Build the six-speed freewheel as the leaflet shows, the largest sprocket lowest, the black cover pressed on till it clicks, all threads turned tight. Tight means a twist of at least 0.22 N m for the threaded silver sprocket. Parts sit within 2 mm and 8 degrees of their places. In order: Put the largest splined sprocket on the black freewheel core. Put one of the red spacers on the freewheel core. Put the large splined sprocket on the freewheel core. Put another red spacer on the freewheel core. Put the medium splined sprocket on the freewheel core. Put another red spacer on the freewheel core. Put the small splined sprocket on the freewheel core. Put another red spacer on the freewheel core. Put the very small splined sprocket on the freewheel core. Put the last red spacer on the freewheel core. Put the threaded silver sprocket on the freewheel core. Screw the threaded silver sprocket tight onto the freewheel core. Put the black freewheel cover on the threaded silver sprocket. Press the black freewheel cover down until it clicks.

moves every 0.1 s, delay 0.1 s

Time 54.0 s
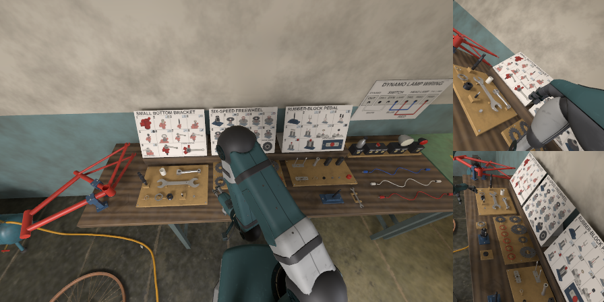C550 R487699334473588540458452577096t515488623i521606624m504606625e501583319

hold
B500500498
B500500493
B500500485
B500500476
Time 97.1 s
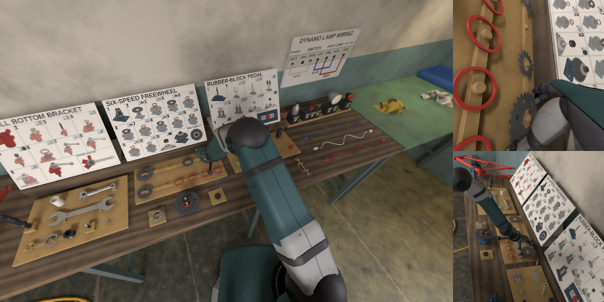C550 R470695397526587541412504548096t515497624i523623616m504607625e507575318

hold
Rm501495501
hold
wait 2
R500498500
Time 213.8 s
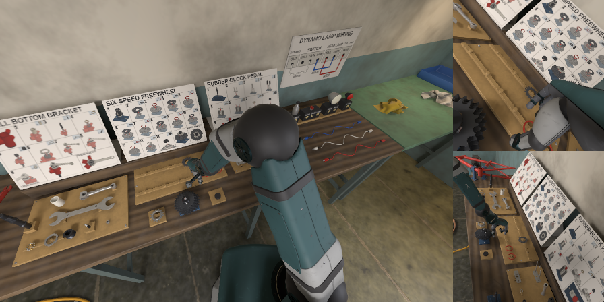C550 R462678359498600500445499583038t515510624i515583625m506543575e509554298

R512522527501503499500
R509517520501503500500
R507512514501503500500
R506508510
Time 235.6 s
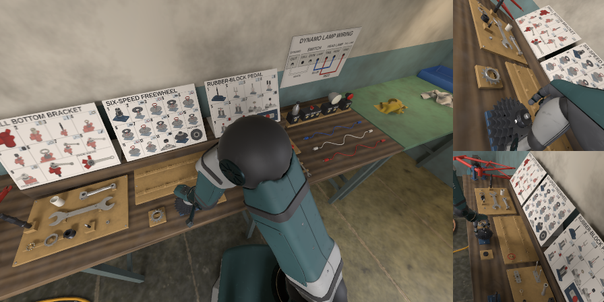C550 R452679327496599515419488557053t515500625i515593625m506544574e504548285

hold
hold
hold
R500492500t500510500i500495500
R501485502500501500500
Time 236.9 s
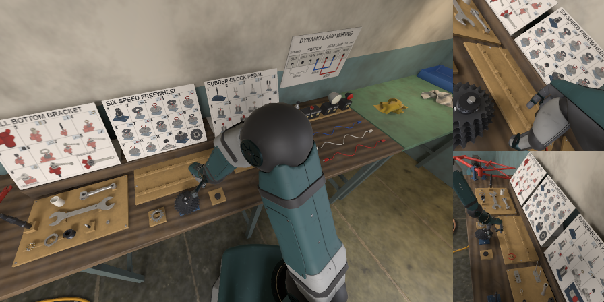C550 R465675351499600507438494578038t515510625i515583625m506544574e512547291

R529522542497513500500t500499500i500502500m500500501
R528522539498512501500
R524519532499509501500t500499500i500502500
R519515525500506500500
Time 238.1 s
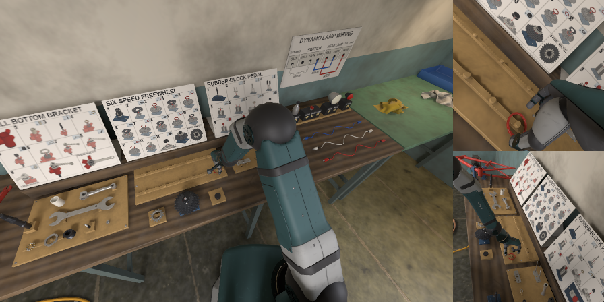C550 R483689377499600501461499592038t515510625i515583625m506543575e516561310

R500511500
R500508500
R500507500
R500506500
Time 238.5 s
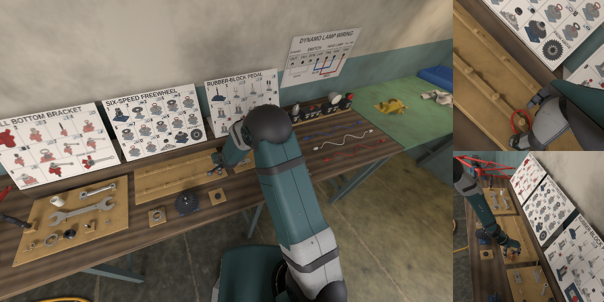C550 R483693377499600501461499592038t515510625i515583625m506543575e515563312

R500503500
hold
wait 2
Rt500504500i500495500
hold
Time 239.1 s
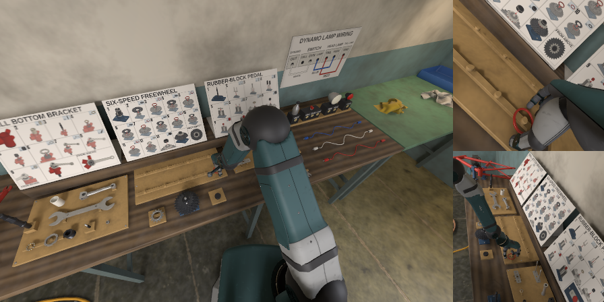C550 R483694377499600501461499592038t515510625i515583625m506543575e514564313

Ri500495500
Rt500504500i500495500
Ri500495500
Rt500499500i500495500
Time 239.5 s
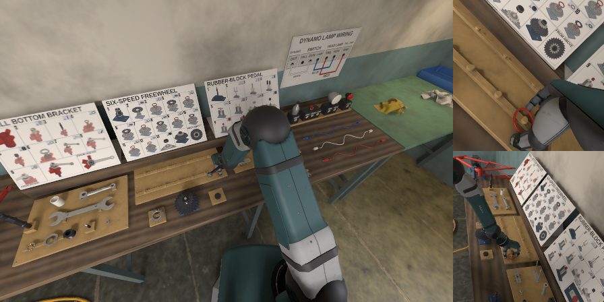C550 R483694377499600501461499592033t515513625i515577625m506543575e514564313

Ri500495500
Ri500495500
Ri500495500
Rt500501500i500499500
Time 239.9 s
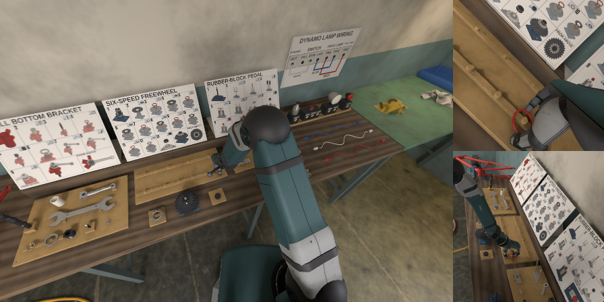C550 R483694377499600501461499592030t515512625i515572626m506543575e515564313

Rt500506499i500496499m500500499
Rt501511499i501493498m500500497
Rt501513499i501490498
Rt501511499m500500497
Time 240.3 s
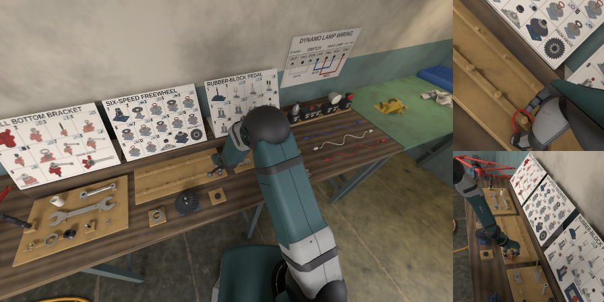C550 R483694377499600501461499592028t515514624i516570625m506544573e514564313

Rt501512499i501490498m500500497
Ri501489498m500500497
Rm500500497
hold
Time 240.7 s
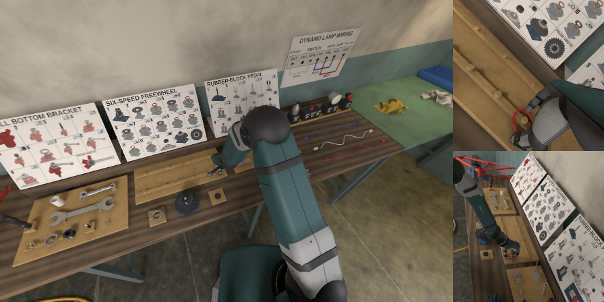C550 R483694377499600501461499592027t515514625i516570625m506544569e514564313

Rm500500497
R500498500
R500494500m500500497
R499488499
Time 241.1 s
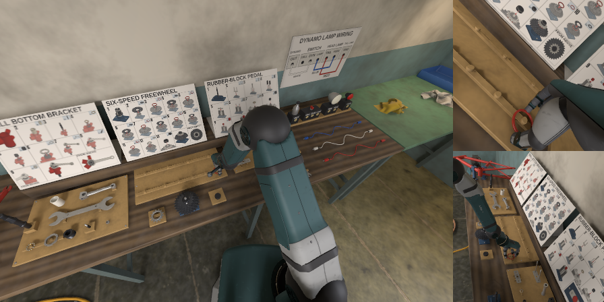C550 R483694377499600501461499592027t515514625i515570626m506544566e515564313

R498484496500499500500m500501497
R494480490500498500500
R489475484500496500500
R484471478500495500500
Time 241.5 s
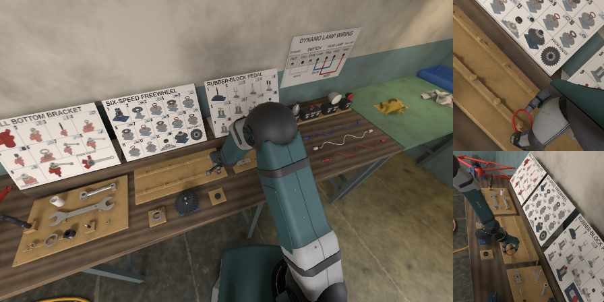C550 R481686374499600501459499591028t515514625i515570626m506545563e515559308

R480469472500494500500
R477472467500493500500
R474480463499491500500
R472489460499490500500
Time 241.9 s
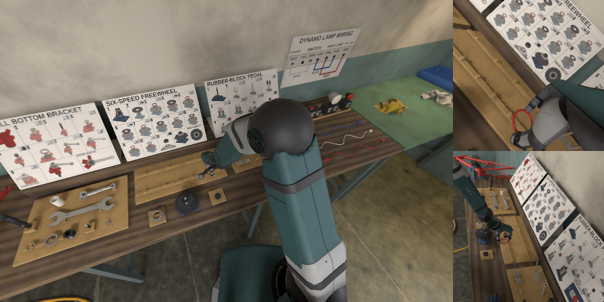C550 R471673360499600502448498586028t515514625i515570626m506545563e515548294

R470496459499490500500
R469500458499489500500
R469501458500489500500
R471501459500490501500
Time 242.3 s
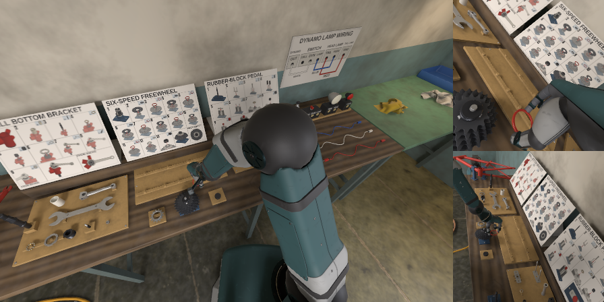C550 R461672345499600501437499578028t515514625i515570626m506545563e513546288

R474501464499491501500
R479504472499493500500
R485507480499495500500
R492510488500497500500
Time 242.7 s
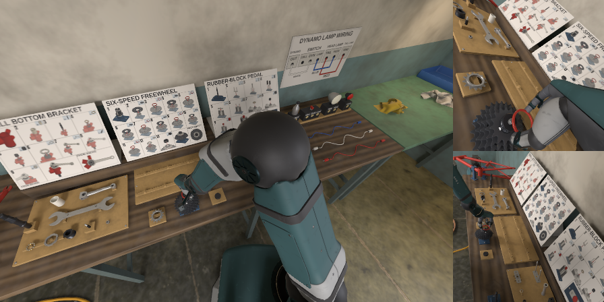C550 R451673332499600501428499570028t515514625i515570626m506545563e508545283

R496511494
R498508498
hold
R500500499500500500500t499512498
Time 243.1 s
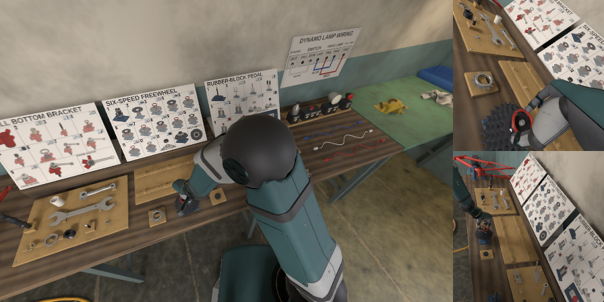C550 R450677330499600500427499568028t515514625i515570626m506545563e505547284

hold
R500500500
R500501501
R500503501
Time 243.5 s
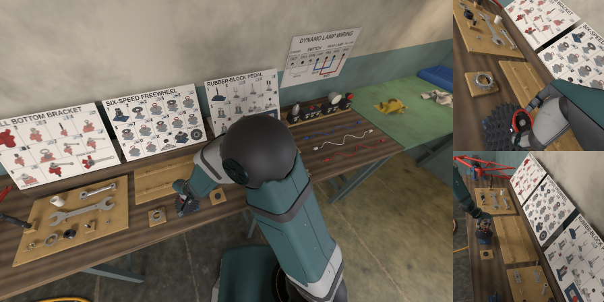C550 R450677330499600500427499568027t514515624i515570626m506545563e505547284

R500504500t501511499
R500504500501499500500
R500503500
R500503500500500500500
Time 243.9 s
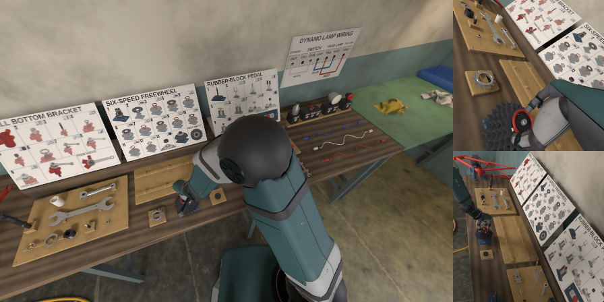C550 R450679330499600501426498567028t514514624i515570626m506545563e504548285

hold
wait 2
Rt501506500i501494499
Rt500499500i500499500
Rt500498500i500502500
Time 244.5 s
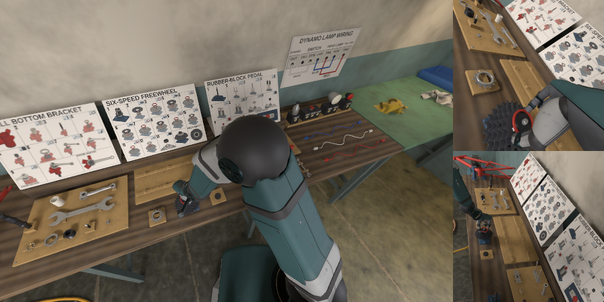C550 R450679330499600501426498568028t514514624i516570626m506545563e504549286

Rt500496500i500504500
Rt500491500i500515500m500499503
Rt501491500i500515500m500500506
Rt501497500i500510500m500500506
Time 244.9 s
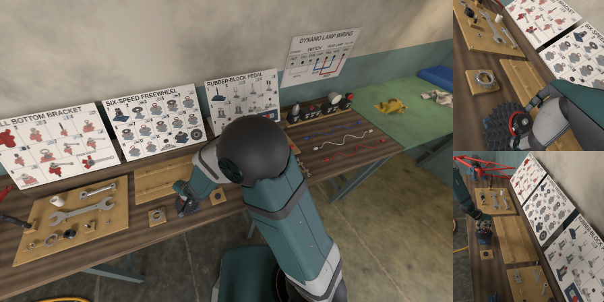C550 R450679330499600501426499568039t514507624i515579626m506544564e504549286

Rt501503500i500502499m500500506
Rm500500505
Rm500499504
Rm500500503
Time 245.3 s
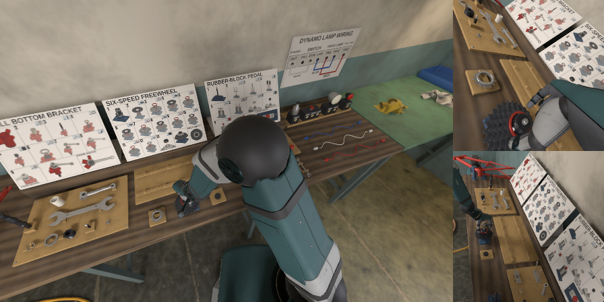C550 R450679330499600501426498568040t515508624i515584625m506544573e504549286

Rt500501500
Rm500500501
R501496500t500496500i500505500
R501490500
R496485498500499500500
R488483495500497500500
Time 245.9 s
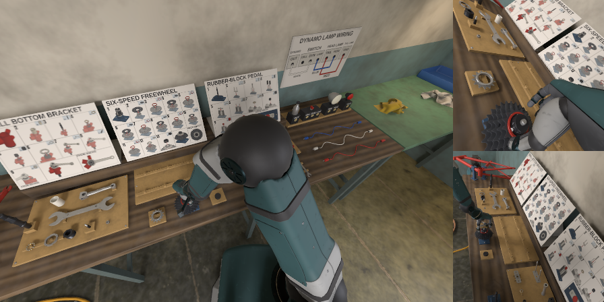C550 R450677330499600501426498568044t515506624i515588625m506544574e505547284

R477487490500495500500
R465494485500492501500
R458502482500491500500
R456508481500491500500
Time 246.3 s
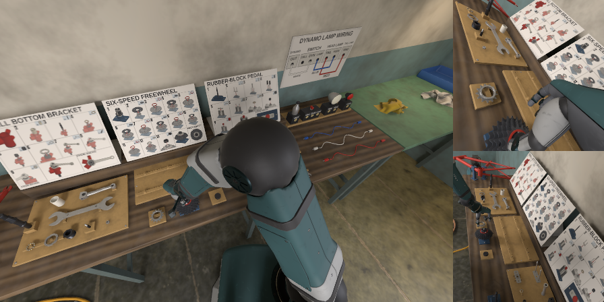C550 R441672326498600501422498562046t515505624i515589625m506544574e504546281

R460516482500492501500
R467524485500494501500
R476527489500496501500
R484525492500497501500
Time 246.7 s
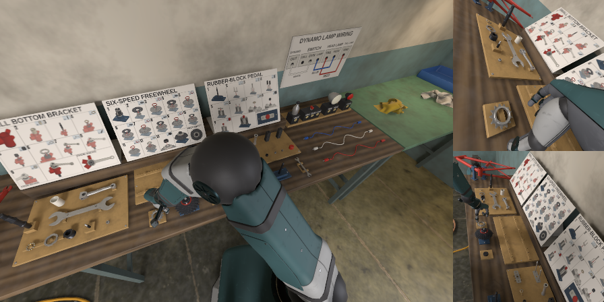C550 R423680319499600501415498552046t515505624i515589625m506544574e491556282

R490520494
R493514496500499501500
R495509498
hold
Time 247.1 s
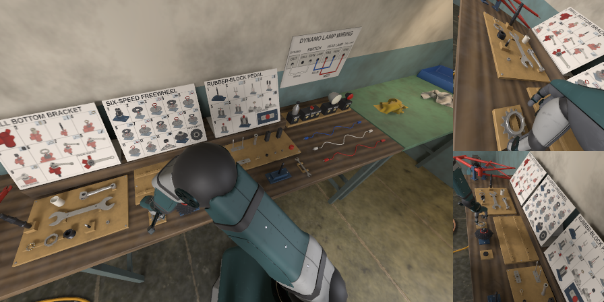C550 R419688317498600501413498550046t515505624i515589625m506544574e486560283

hold
hold
R501505499500499500500
R501509499
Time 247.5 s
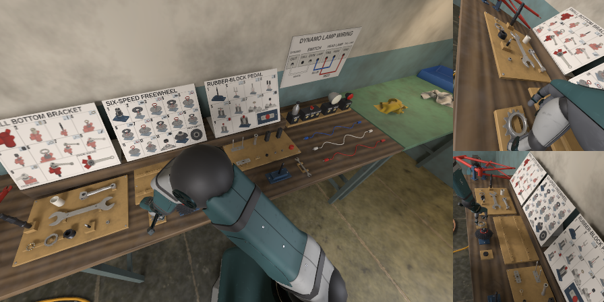C550 R418689317498600501413497550046t515505624i515589625m506544574e485561283

R501510499
R500508500500500500500
R500507500
R500505500
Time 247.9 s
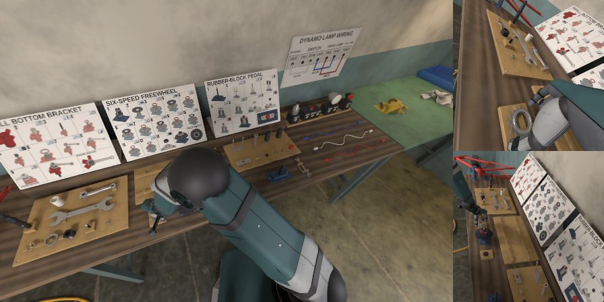C550 R419692316498600501413498549046t515505624i515589625m506544574e484563284

R500503500
hold
hold
hold
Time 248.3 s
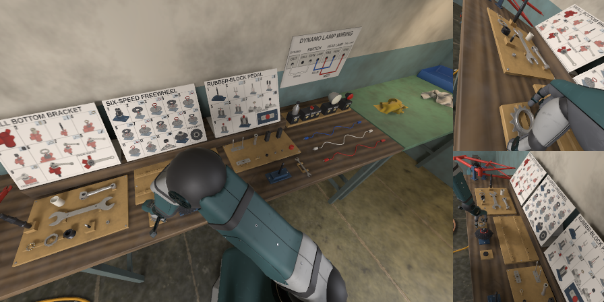C550 R419694316498600501413498549046t515505624i515589625m506544574e483564285

Rt500505500i500493500
hold
Ri500493500
Rt500504500i500494500
Rt500504500i500495500
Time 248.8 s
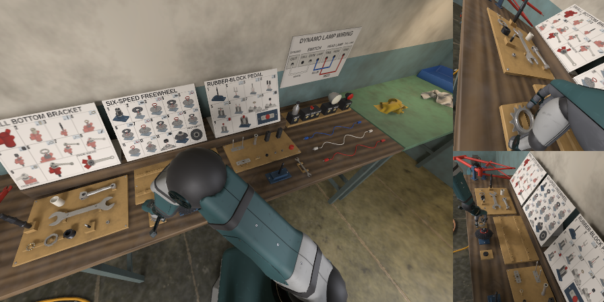C550 R419694316498600501413498549039t515509624i515582625m506544574e483564285

Rt500504500i500495500
Rt500499500i500500501
Rt500503500i500497500m500500499
Rt500508499i500492499m500500497
Rt501510500i501491499
Rt501511499i501490499m500500497
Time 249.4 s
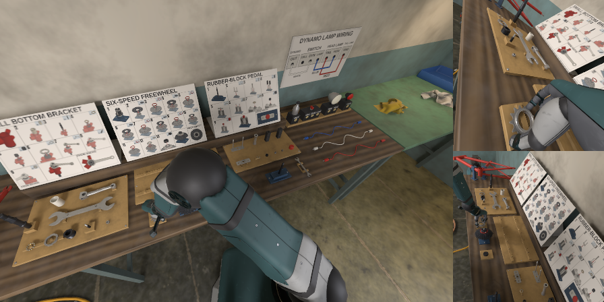C550 R419694316498600501413498549035t515511624i515578625m506544572e483564285

Rm500500497
Rm500500497
Rm500500497
hold
R500497500m500500497
R500493500
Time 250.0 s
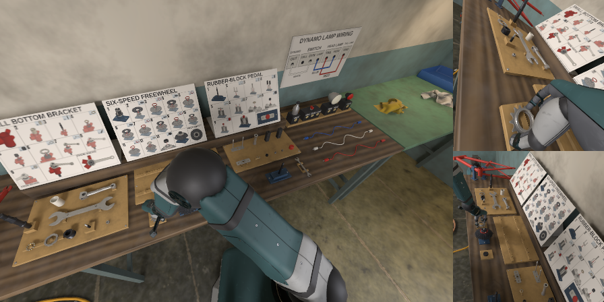C550 R419694316498600501413498549034t515512624i515578625m506544568e483564284

R500488500m500500497
R501484500
R502478501
R502471501m500501498
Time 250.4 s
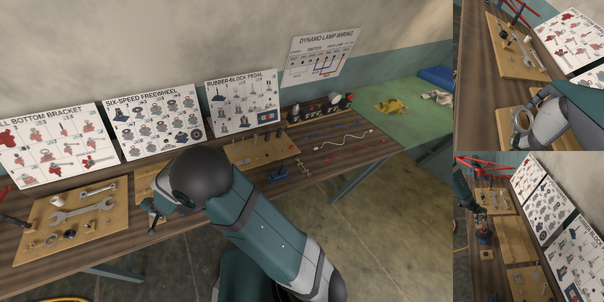C550 R419687317498600501413497549034t515512624i515578625m506544564e487559283

R508466503500502500500
R519466507500504500500
R531475512500506500500
R539488516500507499500
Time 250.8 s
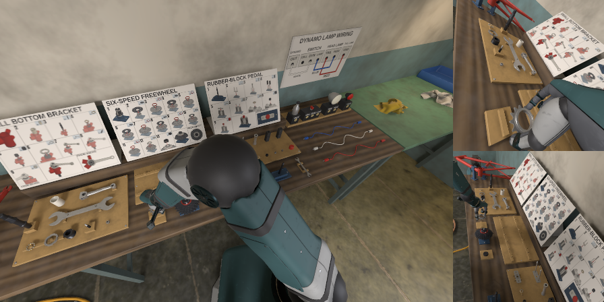C550 R426674319497600501416497554034t515512624i515578625m506545563e497550280

R542498518500508499500
R541501518500509500500
R536501515500508500500
R529501512500506499500
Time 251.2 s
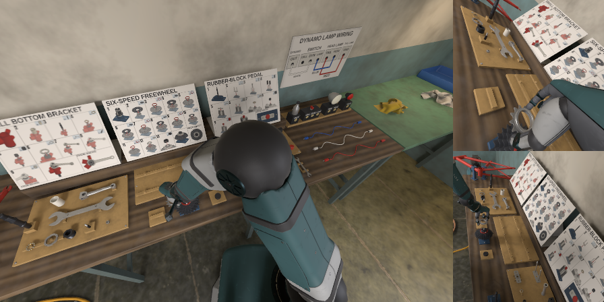C550 R441673325497600501422497562034t515512624i515578625m506545563e503547281

R522501510500504499500
R516501508500503499500
R511501505500502500500
R506501503500501500500
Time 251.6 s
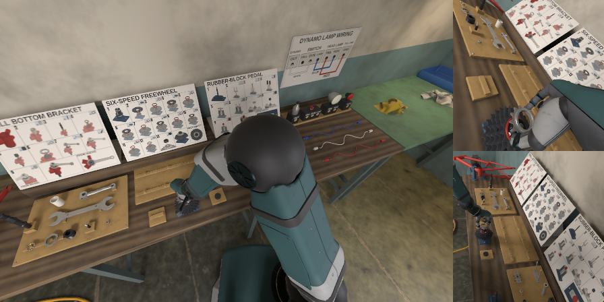C550 R449674329498600501426498567034t515512624i515578625m506545563e507545282

R502500501
hold
hold
R500504500
R500508501
